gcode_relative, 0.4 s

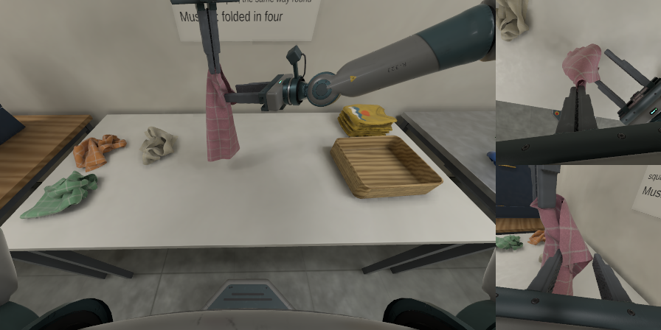R 644 40 327, 46 85 -25, 88 -47 0, 55. L 596 83 416, 0 0 -100, 34 -94 0, 2. Base. Head 0 49. Camera 134 -1 575, 66 0 -75, 0 -100 0

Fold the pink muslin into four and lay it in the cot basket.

T1 G91 G1 X1.4 Y-0.5 Z0.0 A0.0 B0.0 C0.0 S57.9
T2 G91 G1 X0.2 Y-0.6 Z0.1 A0.0 B-0.4 C-3.4 S0.0
